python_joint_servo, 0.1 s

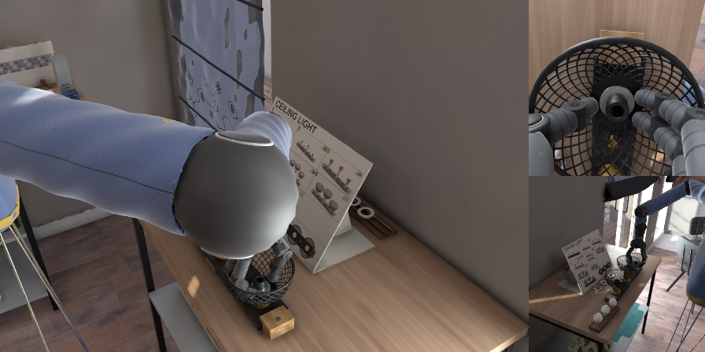R joints 97 64 -120 123 -69 -10 -34, 564 -393 81, 0 0 -100, -100 -1 0, 43, tips 0 -34 177, 15 31 178, -15 31 178. Torso joints 828. Base. Camera 179 -1085 877, 42 72 -55, 86 -51 -2
arm.servo_j([1.698, 1.111, -2.088, 2.154, -1.200, -0.175, -0.587])
arm.gripper.move(0.043)
arm.move_thumb(0.000, -0.034, 0.177)
arm.move_index(0.015, 0.031, 0.178)
arm.move_middle(-0.015, 0.031, 0.178)
torso.move(0.828)
base.move(0.000, 0.000, 0.000)

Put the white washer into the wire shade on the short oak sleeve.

arm.gripper.move(0.045)
arm.move_thumb(0.000, -0.035, 0.177)
arm.move_index(0.015, 0.033, 0.178)
arm.move_middle(-0.015, 0.033, 0.179)
